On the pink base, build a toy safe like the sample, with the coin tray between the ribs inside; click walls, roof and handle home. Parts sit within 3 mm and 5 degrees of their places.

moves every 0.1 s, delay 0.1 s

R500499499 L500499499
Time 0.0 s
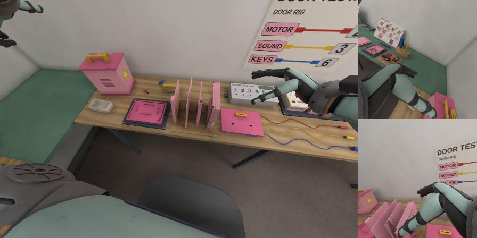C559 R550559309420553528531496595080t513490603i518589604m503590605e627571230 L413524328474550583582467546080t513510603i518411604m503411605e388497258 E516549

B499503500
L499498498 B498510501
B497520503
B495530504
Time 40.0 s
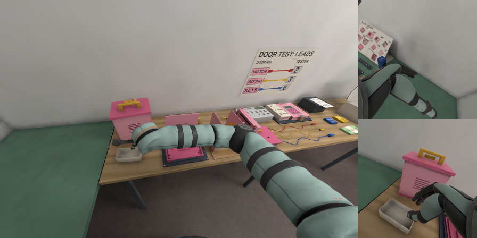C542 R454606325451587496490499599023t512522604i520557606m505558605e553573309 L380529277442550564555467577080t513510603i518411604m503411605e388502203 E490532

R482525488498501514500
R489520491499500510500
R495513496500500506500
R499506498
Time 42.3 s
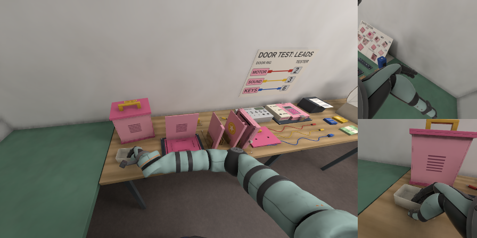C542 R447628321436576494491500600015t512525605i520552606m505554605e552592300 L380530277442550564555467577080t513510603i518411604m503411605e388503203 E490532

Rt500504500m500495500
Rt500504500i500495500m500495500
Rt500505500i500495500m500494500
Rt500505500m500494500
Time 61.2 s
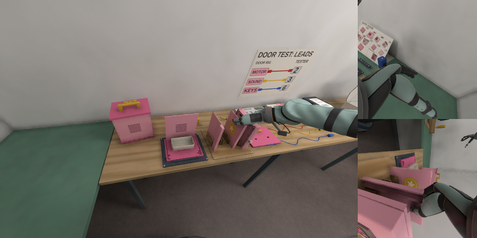C542 R572594353487571569402500482000t513534604i520546605m506546605e626536265 L380530277442550564555467577080t513510603i518411604m503411605e387503204 E490532

R499478499
R500463498
R500451498
R499446499
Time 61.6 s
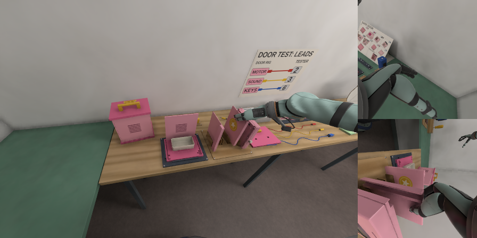C542 R572585353487571569402500482000t513534604i520546605m506546605e627534263 L380530277442550564555467577080t513510603i518411604m503411605e387503203 E490532

R498446499
R495449498
R489453497
R482459496
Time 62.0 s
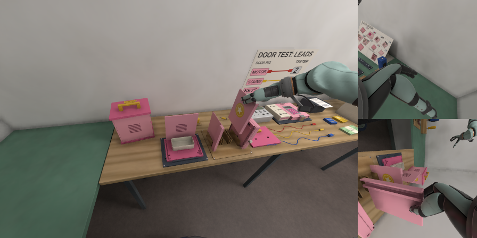C542 R571562353487571569402500482000t513534604i520546606m506546605e626530261 L380530277442550564555467577080t513510603i518411604m503411605e387503204 E490532

R476464494
R469470492
R462475490
R456480489e490494517
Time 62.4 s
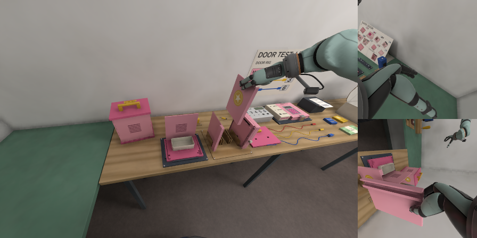C542 R561547351487571569402500482000t513534604i520546606m506546605e624528265 L380530277442550564555467577080t513510603i518411604m503411605e387503204 E490532

R452485488
R449487488
R448487487
R448487487
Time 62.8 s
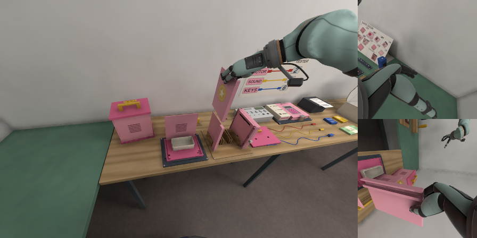C542 R541540346488571569402500482000t513534604i520546606m506546605e619526273 L380529277442550564555467577080t513510603i518411604m503411605e387503203 E490532

R449488487
R449488487e471487526
R449487487e468486525
R450488487e466486523
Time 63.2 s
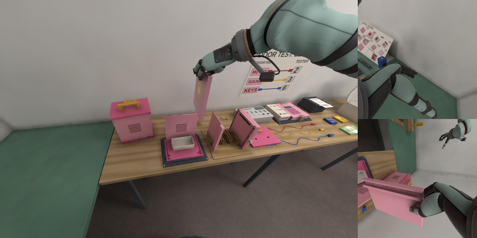C542 R518536341488571569402500482000t513534604i520546606m506545605e608521285 L380529277442550564555467577080t513510603i518411604m503411605e387503203 E490532

R452491488e465486520
R457498489
R464506491
R472515492
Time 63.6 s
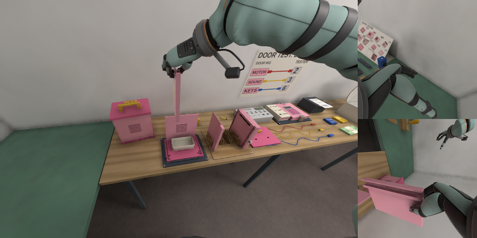C542 R496533337488571569402500482000t513534604i520546606m506545605e593515294 L380530277442550564555467577080t513510603i518411604m503411605e387503204 E490532

R478522494
R485531495
R491539497
R496545498
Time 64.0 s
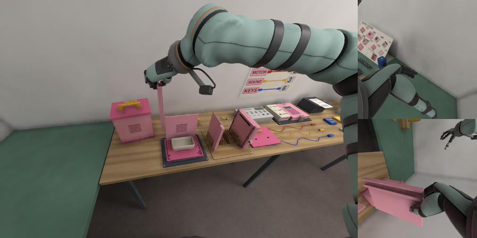C542 R486543334488571569402500482000t513534604i520546606m506545605e586517300 L380530277442550564555467577080t513510603i518411604m503411605e387503204 E490532

R500550498
R501552498
R502552499
R502549499
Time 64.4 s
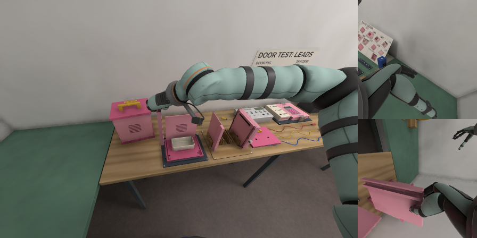C542 R484565334487571569402500482000t513534604i520546606m506545605e585529304 L380530277442550564555467577080t513510603i518411604m503411605e387503203 E490532

R501544498e497531507
R501530498e498520504
R501515499
R501504499
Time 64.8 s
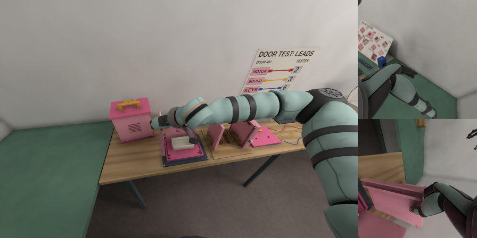C542 R485584333487571569402500482000t513534604i520546606m506545605e585541307 L380529277442551564555467577080t513510603i518411604m503411605e387502203 E490532

hold
hold
hold
hold
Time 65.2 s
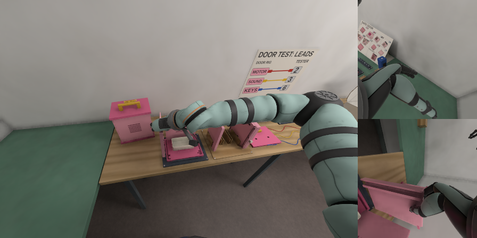C542 R485586334487571569402500482000t513534604i520546606m506545605e585542307 L380529277442550564555467577080t513510603i518411604m503411605e387503203 E490532

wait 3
R501498499
hold
R501498499
hold
R502499499
R504500499500499500500
R508502500499497500500
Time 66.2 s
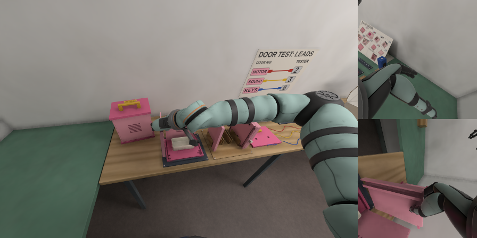C542 R485586334487571569402500482000t513534604i520546606m506545605e585542307 L380529277442550564555467577080t513510603i518411604m503411605e387503203 E490532

R511504501499495500500
R511505501499495501500
R509505501499497501500
R506503500499498500500
